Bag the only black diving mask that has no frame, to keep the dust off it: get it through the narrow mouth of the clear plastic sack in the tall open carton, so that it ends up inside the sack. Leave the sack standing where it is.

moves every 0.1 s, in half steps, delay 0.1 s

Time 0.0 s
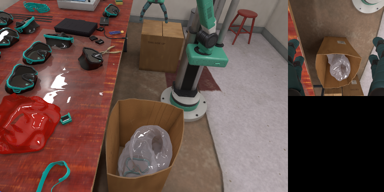C543 R524602521500600500600500498126t518426647i518574647m482574647r482426647e590560551

hold
Rt500498499i500503499m500503499r500497499
Rt500490495i500510495m500510495r500490495
Rt500481488i500520489m500520489r500480489
Rt500477483i500524484m500524484r500476484
Rt500483485i500519486m500519486r500481486
Ri500511491m500511491r500489491
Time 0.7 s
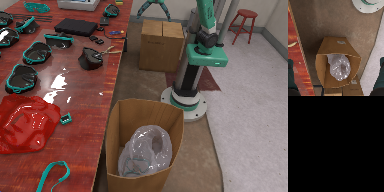C543 R524602521500600500600500498126t518402630i518597633m482597633r482403633e590560551

Rt500497497
hold
hold
R493500495498510500500
R483502489494526501500
R467506483489548505500
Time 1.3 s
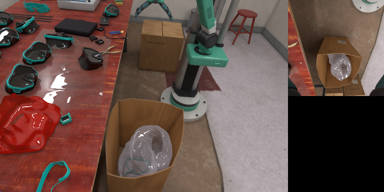C543 R523602520500600499600500491126t518399627i518601629m482601629r482399629e589561551

R456506477485566507500
R449508473481576508500
R446508469479580507500
R446508469479582507500
R444508470479584507500
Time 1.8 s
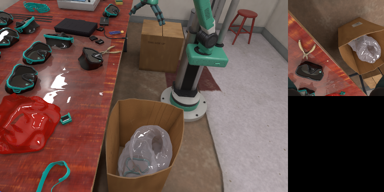C543 R511604514489599487576500435126t518399627i518601629m482601629r482399629e584564550

R446510469477582505500
R446510471474582504500
R446512471471582500500
R448512471471582500500
R449514473467580499500
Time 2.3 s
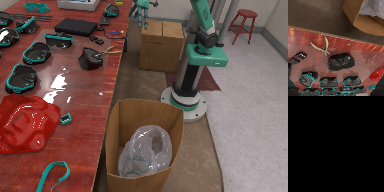C543 R497606506476595479517483403126t518399627i518601629m482601629r482399629e580567548

R451514472467578497500
R451516476462578496500
R451518474462578496500
R453518476460576497500
R453518476460576495500
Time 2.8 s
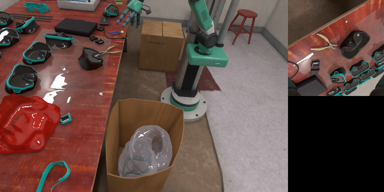C543 R485610500462588472456456421126t518399627i518601629m482601629r482399629e577569547

R454518478457574493500
R454520480455572492500
R457522481451570491500
R457524481448570489500
R459522483448568489500
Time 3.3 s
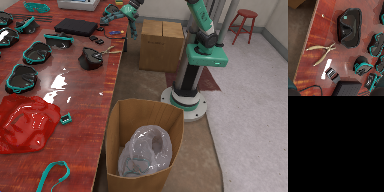C543 R474615495449579466421442481126t518399627i518601629m482601629r482399629e575571545

R459524483446566490500
R462526484446564490500
R462530486444564488500
R462534486442562487500
R464534488440560487500
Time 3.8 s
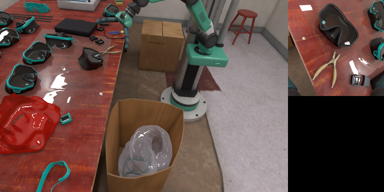C543 R464621491437569463424457549126t518399627i518601629m482601629r482399629e572573544

R465536490440558487500
R467538491442556487500
R472536492448548489500
R478528493459536491500
R487518495474522496500
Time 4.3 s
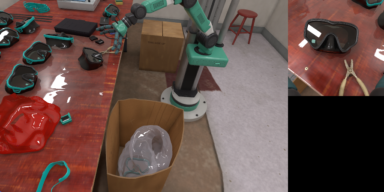C543 R456629489428559463451495587126t518399627i518601629m482601629r482399629e569576542

R493506497487510499500
hold
R500500502500500500500
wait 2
R500502498
R491512488500502500500
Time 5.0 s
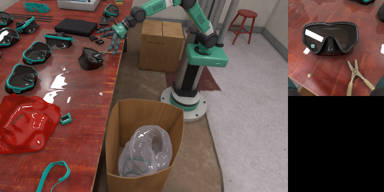C543 R455630489427557463455500589126t518399627i518601629m482601629r482399629e568577542

R482526473500504500500
R470540460500506500500
R463546457500508500500
R464544461
R467538471500504500500
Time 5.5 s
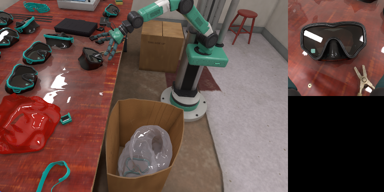C543 R449638481425558466459500591126t518399627i518601629m482601629r482399629e561587535

R468528479
R469526482500502500500
R470524484
R473520488
R482514492
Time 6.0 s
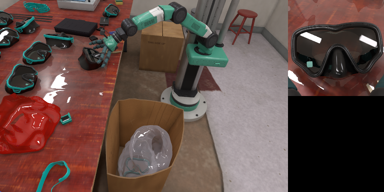C543 R442644477425558468461500592126t518399627i518601629m482601629r482399629e555598531

R493506497500500502500
hold
Rt500506505i500493504m500493504r500507504
Rt500512510i500487509m500487509r500513509
Rt500512509i500487508m500487508r500513508
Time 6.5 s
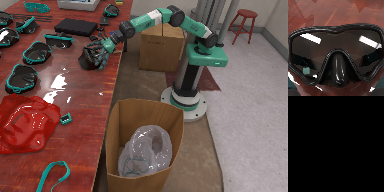C543 R440646476425557468461500592126t518402630i518598632m482598632r482402632e554600530

Rt500513510i500488508m500488508r500512508
Rt500511508i500504497
Rt500498498m500495504r500505504
Rm500498501r500505503
Rt500501501i500501499r500502501
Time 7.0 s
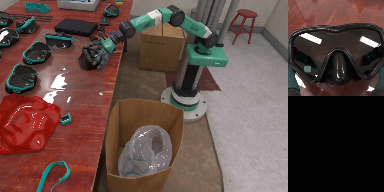C543 R440646476425557468460500592126t519413638i518595634m482585641r482416641e554600530

Rt500509505i500493504m500491504r500508503
Rt500515508i500486508m500483507r500516506
Rt500515507i500482510m500477508r500521507
Rm500477508
hold
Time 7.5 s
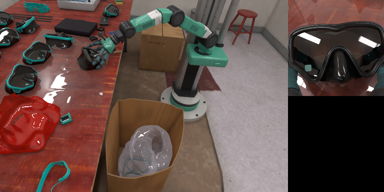C543 R440646476425557468461500592126t519417641i518592635m482582642r482422644e554600530

hold
Rt499511504
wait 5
R500482498500498500500
R503464497500496500500
R515462493500486500500
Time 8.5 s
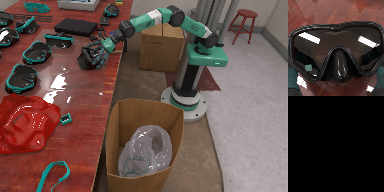C543 R440643476425558467459500591126t519417641i518591636m482581642r482422644e554599530

R526476488500474500500
R535490484500464500500
R539494481500460500500
R542494478500456500500
R542496478500456500500
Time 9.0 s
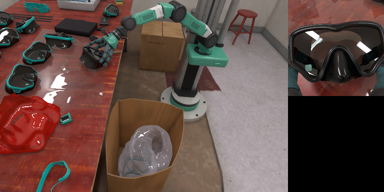C543 R449640471437558448436499577126t519417641i518591636m482581642r482422644e556593535

R540498478498456500500
R541500480498456500500
R541502480498456500500
R539504481500456500500
R539506483500456500500
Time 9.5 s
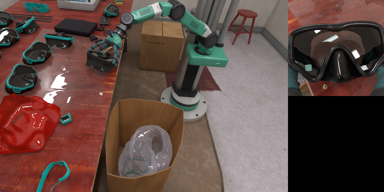C543 R459640465459557429413499550126t519417641i518591636m482581642r482422644e554594538

R539510483500456498500
R539510483500458498500
R536510486500460500500
R528508487500466500500
R521504493500476500500
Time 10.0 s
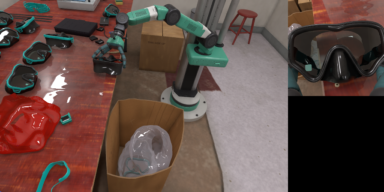C543 R469642461485558420402499518126t519417641i518591636m482581642r482422644e549603538

R511504495500486498500
hold
Rt499511505i500485507
hold
hold
R502504500
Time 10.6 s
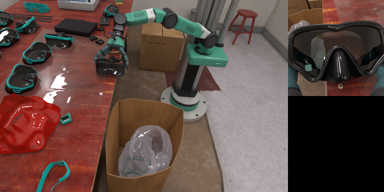C543 R470643461491558419401500512126t519417641i518591636m482581642r482422644e547606538

R502510502
R502514502
R502516502t499508504i500490506m500484506r500514505
Rt500503501i500497502m500495502r500505502
Rt500499499i500501499m500501499r500499499
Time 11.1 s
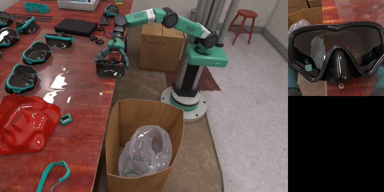C543 R471646461491558419401500512126t519417641i518592635m482581642r482422644e548605538

Rt500497498i500503498m500503498r500496498
Rt500495497i500505497m500505497r500495497
Rt500483487i500511493m500520488r500476485
Rt500485488i500508494m500518488r500474482
Ri500504497r500481486
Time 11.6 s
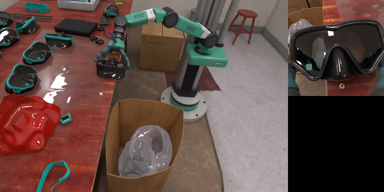C543 R471646461490558419401500512126t519405632i518601630m482595635r482407636e548605538

Rr500495496
Rr500499499
hold
hold
R505480513503504503500
R513458528506506509500t500506505i500493504m500493504r500507504
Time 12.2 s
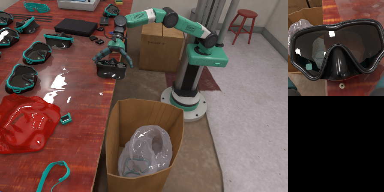C543 R471646461490558419401500512126t519399627i518602628m482600630r482399629e548604538

R524428542513506522500t500512510i500487508m500487508r500513508
R532420542524502533500t500512510i500487509m500487509r500513509
R539424528535492547500t500512509i500488508m500488508r500512508
R543438511544484556500t500512508i500489508m500487508r500513509
R542456496547478561500t500511507i500486508m500487507r500513508
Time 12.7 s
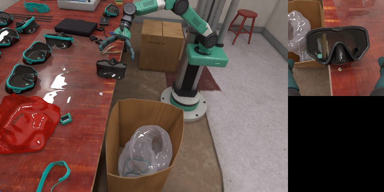C543 R477630469474566430404473509126t519414639i518587639m482585640r482414640e565580541

R543462490549474561500t500510506i500487507m500488505r500513506
R542470488550470558500t500508504i500487504m500490503r500514503
R540478485551466554500t500507502i500489502m500488501r500512501
R539486483552462550500t500507501i500487501m500487501r500512500
R537492481553458545500t500506500i500488500m500488500r500511500
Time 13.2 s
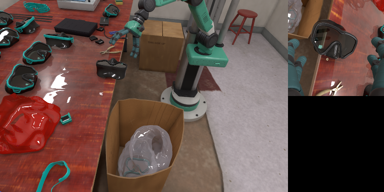C543 R487622467454573450431435469122t519429647i518568647m482566647r482435647e580570538

R537496481555456543500t500507500i500489500m500495500r500505500
R534500480554456541500t500509500i500496500m500495500r500505500
R534502480556456538500t500509500i500496500m500496500r500504500
R534506478558456536500i500499500m500499500r500501500
R532506478561458535500t500501500i500491500m500492500r500508500
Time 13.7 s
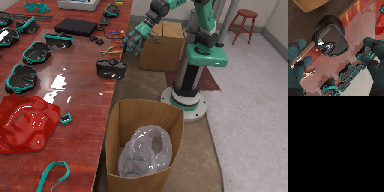C543 R495622463444575465474444421098t519442647i518556647m482555647r482445647e588567532

R530510477563460533500t500501499i500499500m500499500r500501500
R525516476564462530500i500498500m500498500r500502500
R523518476566464528500t500508500i500492500m500491500r500509500
R523520474570468527500t500502500i500502500m500501500r500498500
R521522475572470527500m500503500
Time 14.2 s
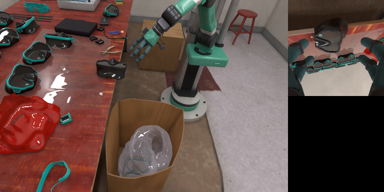C543 R501625458433573485514492401085t519447647i518549647m482549647r482452647e592570523

R518528473574472526500
R517530474574476526500
R514534472574482528500
R512538473574488528500
R506546474575494530500
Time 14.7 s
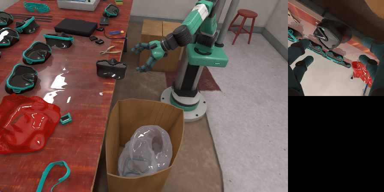C543 R505631452419557511528555421092t519446647i518554647m482554647r482446647e594582507

R501550477574502534500
R495556479570510537500
R491558479564514539500
R490550484552514531500
R492538492536512524500
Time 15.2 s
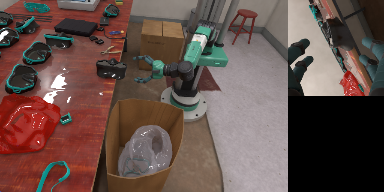C543 R504642447410518538504594465092t519446647i518554647m482554647r482446647e591611487

R495518497520508514500
R498510498508504506500
hold
hold
hold
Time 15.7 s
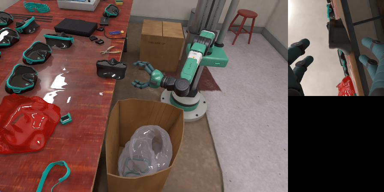C543 R503646447411506544495597477092t519446647i518554647m482554647r482446647e590620484

R481504508502500502500
R460506515504500501500
R445508521506500499500
R445506521504500499500
R452504521
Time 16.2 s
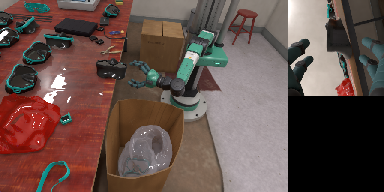C543 R496647449411505544495598480092t519446647i518554647m482554647r482446647e585622486

R457504520
R465500516
R469502515
R479502509
hold
